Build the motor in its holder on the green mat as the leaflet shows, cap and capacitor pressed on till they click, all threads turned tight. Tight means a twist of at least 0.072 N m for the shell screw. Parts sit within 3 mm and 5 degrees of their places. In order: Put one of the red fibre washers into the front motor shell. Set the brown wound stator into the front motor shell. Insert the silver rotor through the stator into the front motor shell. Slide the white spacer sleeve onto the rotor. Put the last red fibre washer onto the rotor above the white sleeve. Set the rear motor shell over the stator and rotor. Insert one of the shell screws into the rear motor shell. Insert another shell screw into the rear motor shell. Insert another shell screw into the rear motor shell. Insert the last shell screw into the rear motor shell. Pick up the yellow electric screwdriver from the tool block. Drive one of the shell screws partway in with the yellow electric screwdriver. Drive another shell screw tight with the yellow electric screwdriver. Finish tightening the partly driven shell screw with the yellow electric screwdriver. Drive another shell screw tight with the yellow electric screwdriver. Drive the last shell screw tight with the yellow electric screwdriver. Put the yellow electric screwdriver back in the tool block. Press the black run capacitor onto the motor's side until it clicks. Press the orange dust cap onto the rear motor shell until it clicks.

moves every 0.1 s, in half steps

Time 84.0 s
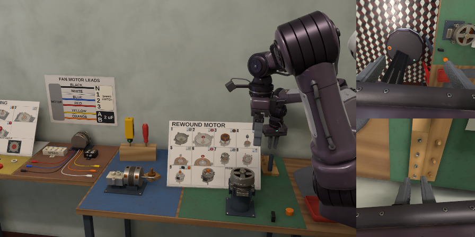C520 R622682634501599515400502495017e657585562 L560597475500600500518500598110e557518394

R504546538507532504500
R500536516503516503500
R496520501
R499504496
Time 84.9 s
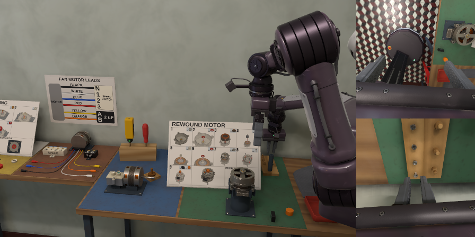C520 R622689638501598517400500506017e650592562 L560597475500600500518500598110e558518394

R500496494
hold
hold
hold
R503510497
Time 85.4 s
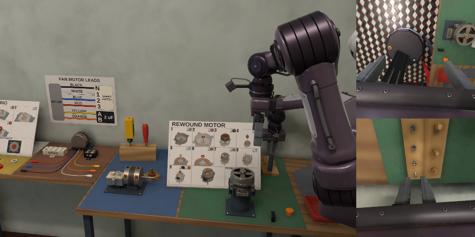C520 R622689638501598517400500506017e650592562 L560597475500600500518500598110e558518394

R503522497
R502524494
R501518496
R501512496
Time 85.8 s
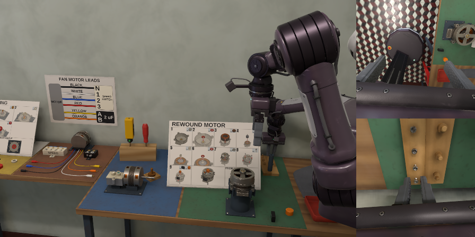C520 R622694638501598517400500506017e648595561 L560597475500600500518500598110e558518394

R501508496
hold
hold
R502496494500500500495
hold
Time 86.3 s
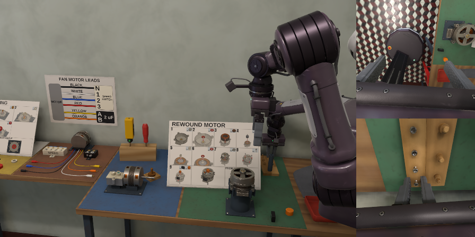C520 R623696638501599517400500506017e647596561 L560597475500600500518500598110e558518394

hold
hold
hold
R501496496502500501496
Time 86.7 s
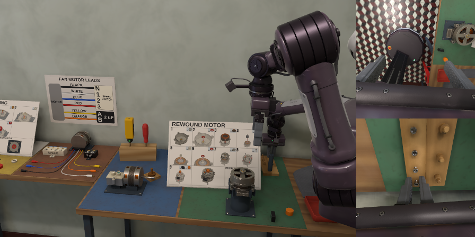C520 R623696638501598517400500506008e648596561 L560597475500600500518500598110e558518394

hold
R501496496500500500497
hold
R501498496
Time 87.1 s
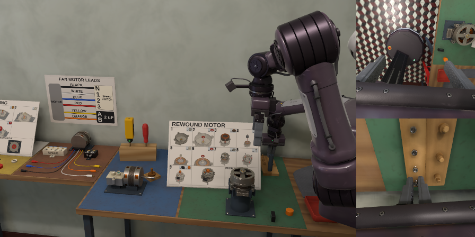C520 R623695638501598517400500506008e648596561 L560597475500600500518500598110e558518394

hold
hold
hold
R501472496
R502446494
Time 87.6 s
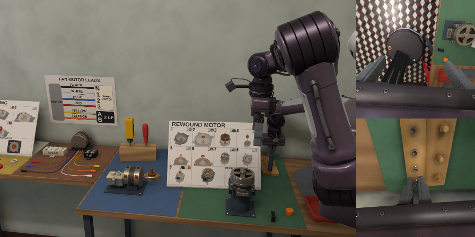C520 R622694638501598518400500506008e649595562 L560597475500600500518500598110e558518394

R501428488
R502420476498498499500
R503428449492496500500
R503444420488494499500
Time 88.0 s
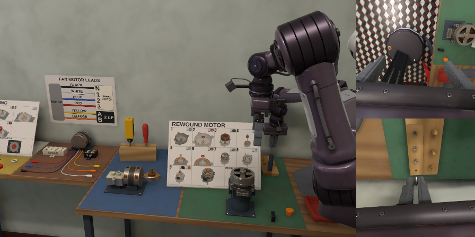C520 R623679635501599516400500505008e659586561 L560597475500600500518500598110e557518394

R502458401486488498500
R499466394484478498500
R494472399486460498500
R485476407488442497500
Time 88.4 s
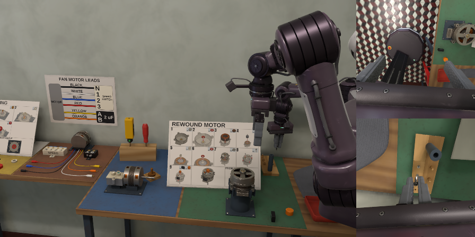C520 R622670612500600506401501486008e674584558 L560597475500600500518500598110e557518394

R482480421490432497500
R480484437494428498500
R480490449496428499500
R481490456496428499500
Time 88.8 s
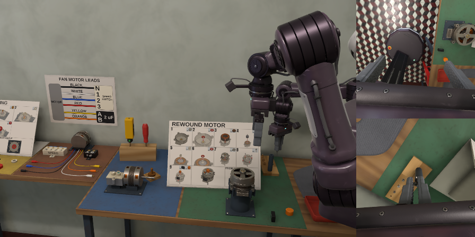C520 R618667598500600501422501437008e678584557 L560597475500600500518500598110e558518394

R480490459498430499500e494492500
R479490461500430500500e491490502
R479490463500430500500e493492502
R477490461498430499500
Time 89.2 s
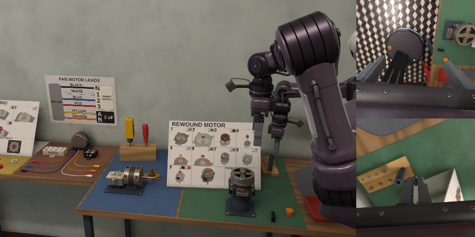C520 R613665590500600501466501406008e677583557 L560597475500600500518500598110e558518394

R474488458498430501500
R469486452499430502500
R463482445499430502500
R457478435499432504500
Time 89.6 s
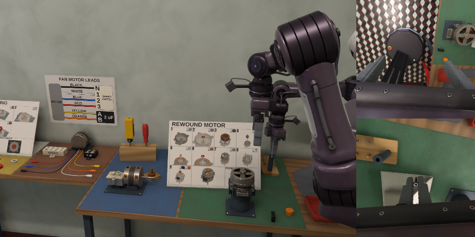C520 R606662580499600499520500402008e675582558 L560597475500600500518500598110e558518394

R448472424496440507500e474480505
R439466418496450507500e465470507
R438464415495466509500e461472506
R436464413495480509500e465470505
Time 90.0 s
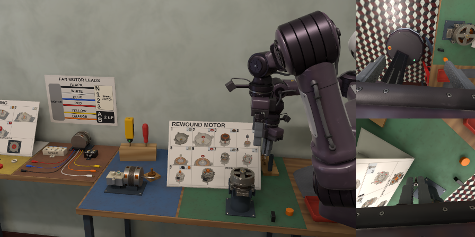C520 R593656562494600496555500417008e669577559 L560597475500600500518500598110e558518394

R436466415494490509500e460464504
R438474415493494511500e454472502
R445498425494496509500e458484503
R456526439494498507500
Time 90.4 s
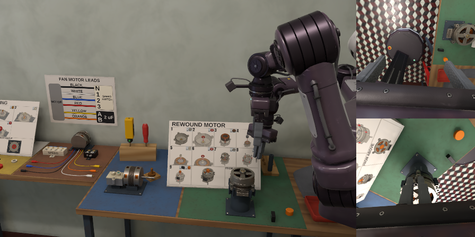C520 R580651545488599491561500420008e660571559 L560597475500600500518500598110e558518394

R474540466497498505500
R493540488
R502524499
R502506499
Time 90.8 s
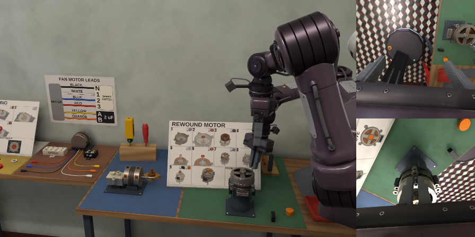C520 R576659541486598490561500421008e657573560 L560597475500600500518500598110e558518394

hold
hold
hold
R498504499
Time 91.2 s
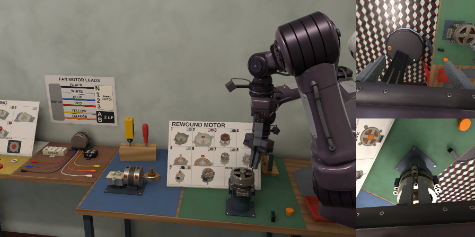C520 R576659540486598490561500421008e657573560 L560597475500600500518500598110e558518394

R498508499
R498508499
R499508498
R501510496
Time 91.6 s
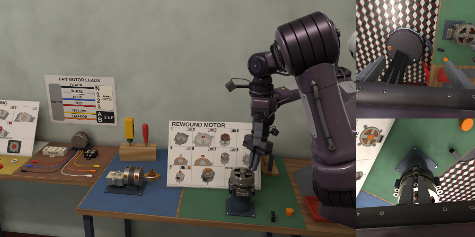C520 R576661541486598489561500421008e656574560 L560597475500600500518500598110e558518394

R501510496
R501510498
R501510498
R501508498
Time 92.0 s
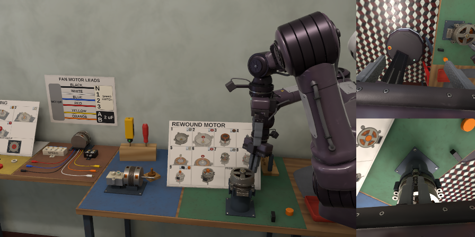C520 R576664541486598490561500421008e655574561 L560597475500600500518500598110e558518394

R501508498
R501510496
R501508496
hold
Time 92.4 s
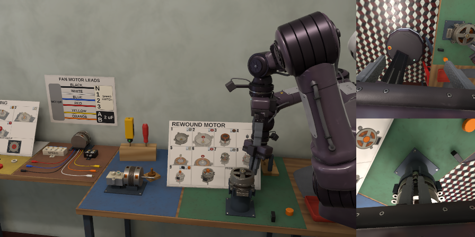C520 R576666541486598489561500421008e655575561 L560597475500600500518500598110e558518394

R501500498501500498507
hold
hold
hold
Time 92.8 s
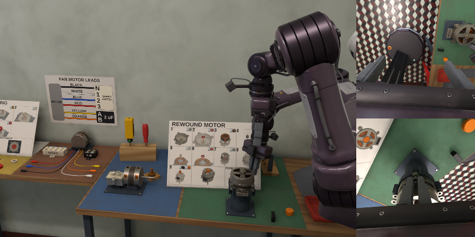C520 R576666541487599490561500421013e654575561 L560597475500600500518500598110e558518394

hold
hold
hold
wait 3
R501500498
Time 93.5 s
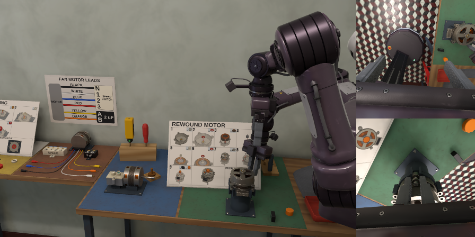C520 R576666541487599490561500421015e654575561 L560597475500600500518500598110e558518394

R500500500
hold
hold
R501474496
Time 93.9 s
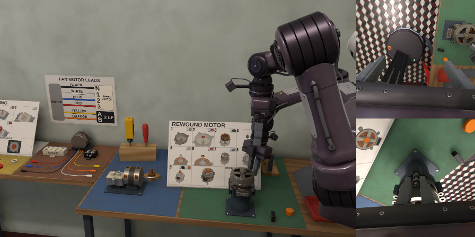C520 R576666541487599489561500421015e654575561 L560597475500600500518500598110e558518394

R502450499
R511438507500504500500e518478494
R523442521501510498500
R542470544502518494500
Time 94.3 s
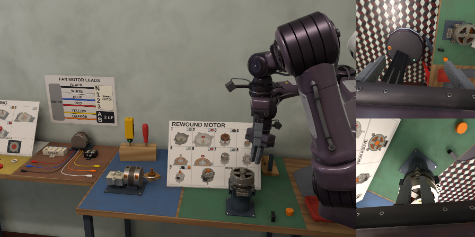C520 R579654545487599491557500418015e659572560 L560597475500600500518500598110e558518394

R559504565503524490503
R567526576503528490500
R569534574503528490500
R567536574505528491500
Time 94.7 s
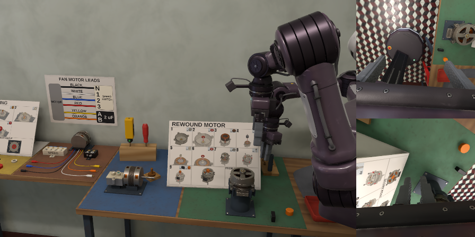C520 R594660562493600494538497408018e670577559 L560597475500600500518500598110e558518394

R567536574505528491500e531518494
R567536574504528493500e531512492
R565534575506526493500
R567534576506524493500
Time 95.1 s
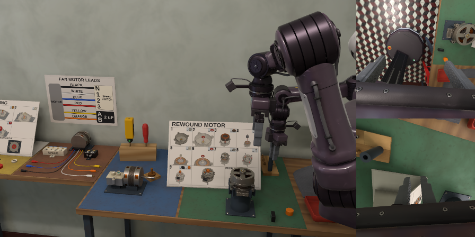C520 R607667577497600498521498402018e677581557 L560597475500600500518500598110e558518394

R565536575503522495500
R562534579503516497500
R557530581503512497500
R543526588502508499500
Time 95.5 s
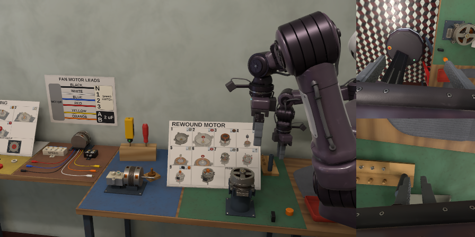C520 R622676598500600499507499400018e679584556 L560597475500600500518500598110e558518394

R524524595502506499500
R507520597502504499500
R493516597502504501500
R487518588502504501500
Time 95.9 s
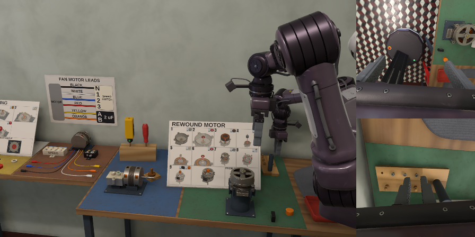C520 R623681620500600499503499400018e664583561 L559597475500600500518500598110e558518394

R486522575502504501500
R486524560
R488530538502502501500
R491526516e431558488
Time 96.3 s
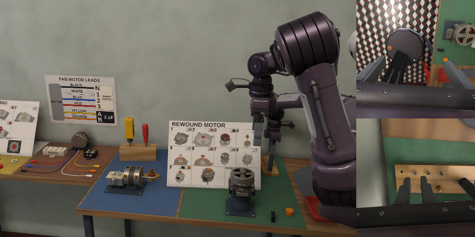C520 R621688632500600500501500400018e641593561 L559597475500600500518500598110e558518394

R498512501
hold
hold
hold
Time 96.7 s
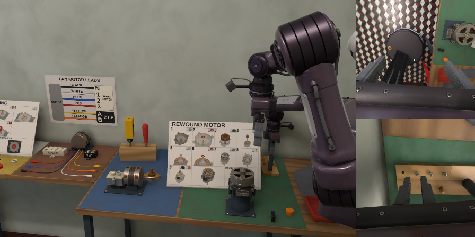C520 R621689632500600500501500400018e638596560 L560597475500600500518500598110e558518394

hold
hold
R500496492
R501496490
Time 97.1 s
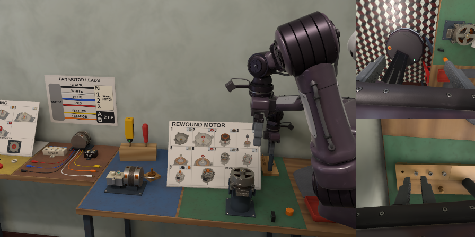C520 R620689632500600500501500400018e638596560 L559597475500600500518500598110e558518394

hold
hold
hold
R502510494
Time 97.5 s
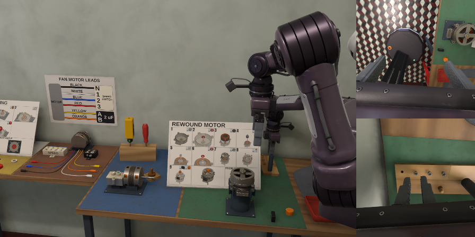C520 R620689632500600500501500400018e639595561 L560597475500600500518500598110e558518394

R502522492
R500524492
R502518494500500500500
R502514494
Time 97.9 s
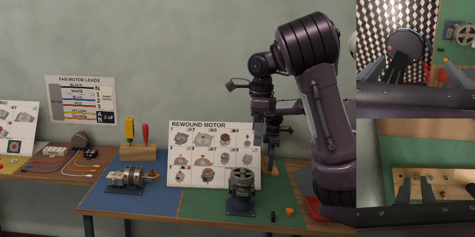C520 R620694632500600500501500400018e636600559 L560597475500600500518500598110e558518394

R502510494
hold
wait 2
R500496492500500500495
hold
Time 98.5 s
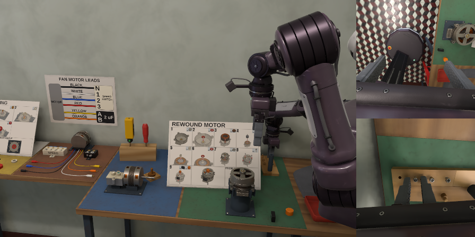C520 R620696632500600500501500400018e635601559 L560597475500600500518500598110e558518394

hold
R502496494500500500495
R502496494500500500496
R502498494500500500497
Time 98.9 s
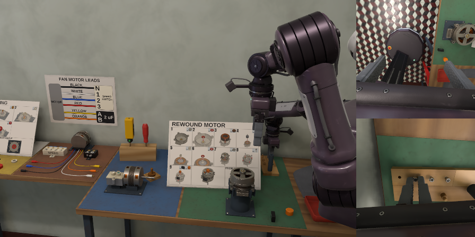C520 R620696632500600500501500400009e635602559 L560597475500600500518500598110e558518394

hold
R502498494502500501497
hold
hold
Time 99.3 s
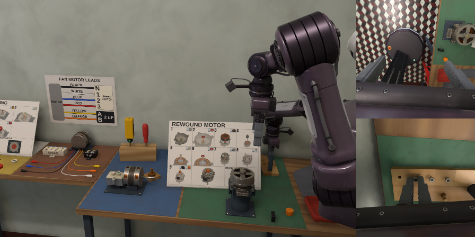C520 R620696632500600500501500400008e635602559 L560597475500600500518500598110e558518394

hold
R502474494
R502450492
R505430489500500500500
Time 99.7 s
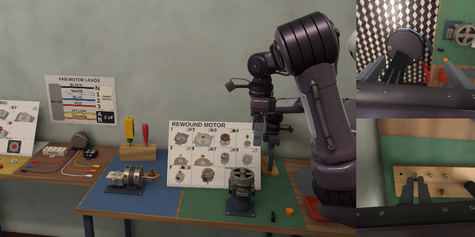C520 R620691632500600500501500400008e638597560 L559597475500600500518500598110e558518394

R508422479
R513434458500496500500
R521452437500494500500
R522464419498492499500
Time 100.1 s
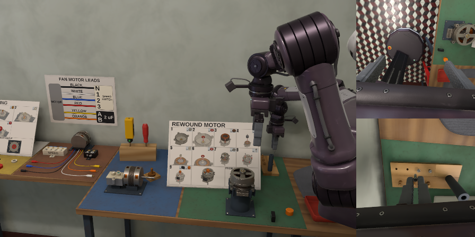C520 R623677624500600501503501400008e658585562 L560597475500600500518500598110e558518394

R519472406498490499500
R506474400500488500500
R486472397500486500500
R467470400498486499500
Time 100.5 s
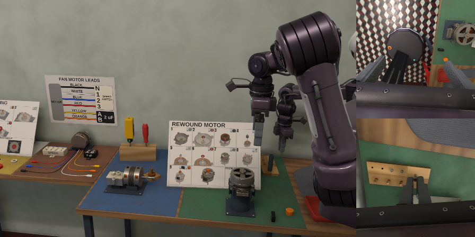C520 R624671604500600501512501401008e679585557 L560597475500600500518500598110e558518394

R452470407498486499500
R442472414498486499500
R435472418496486499500e473478509
R432472420496484499500e463468513
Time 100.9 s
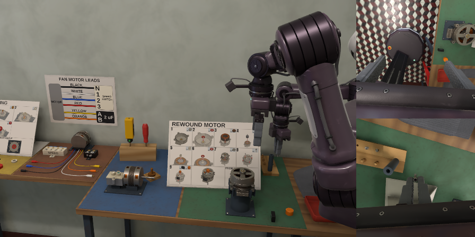C520 R612665585500600501523500403008e678583557 L560597475500600500518500598110e558518394

R431468424499484502500e453472512
R432470422498486499500e449474513
R431470424498486499500e441464511
R431470424500486500500e438450506
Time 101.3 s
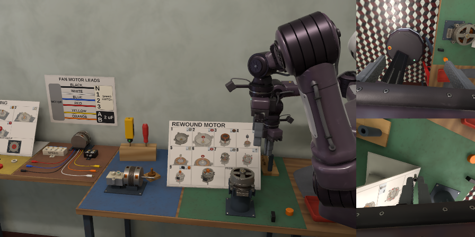C520 R597658569500600500534500406008e667576559 L560597475500600500518500598110e558518394

R431470424500486500500e431448502
R431470424498486501500e428450497
R433470424498486501500e427458493
R433468424500484500500e423454486
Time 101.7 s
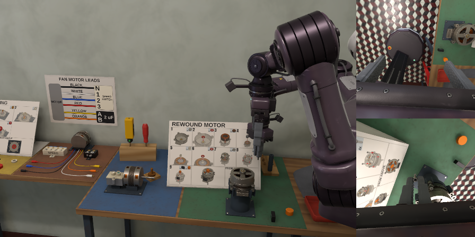C520 R581652552500600500544500410008e652565559 L560597475500600500518500598110e558518394

R431470424500486500500e418456480
R431470426499486502500e419462476
R431472426499486502500e422474475
R431482424500486500500e417480470
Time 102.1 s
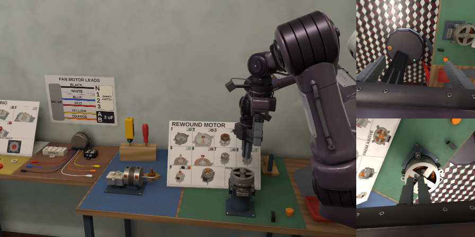C520 R566646536500600500553500415008e635557554 L560597475500600500518500598110e558518394

R432496422500484500500
R443522435500488500500
R462556457500492500500
R481568478
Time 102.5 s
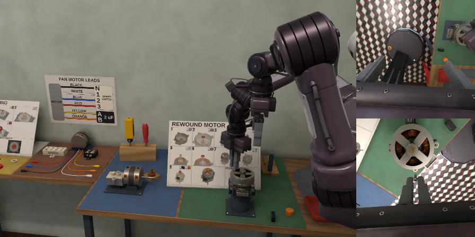C520 R553651523501600501561500421008e618558548 L559597475500600500518500598110e558518394

R495556495499498502500
R502532499
R504510499499500502500
hold
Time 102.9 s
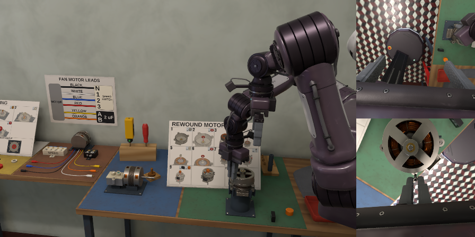C520 R552659522500600500561500421008e616562548 L560597475500600500518500598110e558518394

hold
hold
hold
hold
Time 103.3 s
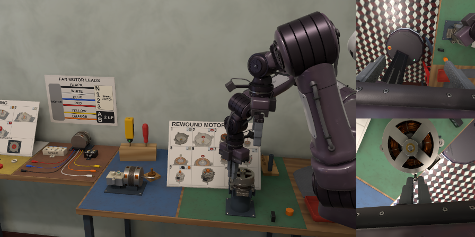C520 R552659522500600500561500421008e616562549 L559597475500600500518500598110e558518394

R501500502
R503500503
hold
hold
